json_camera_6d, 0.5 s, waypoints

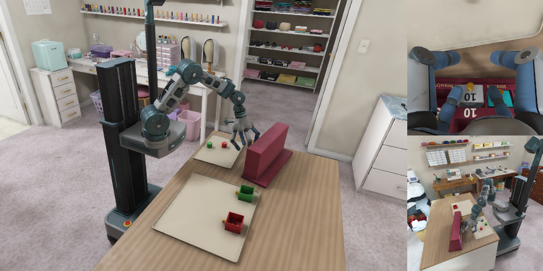R 227 51 1305, 23 92 31, 96 -27 8, 71, tips 0 -45 158, 46 0 157, 0 46 158, -46 0 158. Base. Camera 744, 5 -87 -50
{"arm": {"position": [0.227, 0.051, 1.305], "rotation": [-0.161, -0.280, 0.947, 0.959, -0.272, 0.082], "gripper": 0.071, "thumb": [0.000, -0.045, 0.158], "index": [0.046, 0.000, 0.157], "middle": [0.000, 0.046, 0.158], "ring": [-0.046, 0.000, 0.158]}, "base": [0.000, 0.000, 0.000]}

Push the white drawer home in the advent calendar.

{"arm": {"position": [0.237, 0.055, 1.323], "rotation": [-0.211, -0.292, 0.933, 0.952, -0.278, 0.129], "gripper": 0.055, "thumb": [0.000, -0.037, 0.157], "index": [0.034, 0.000, 0.155], "middle": [0.000, 0.033, 0.155], "ring": [-0.033, 0.000, 0.155]}, "base": [0.000, 0.000, 0.000]}
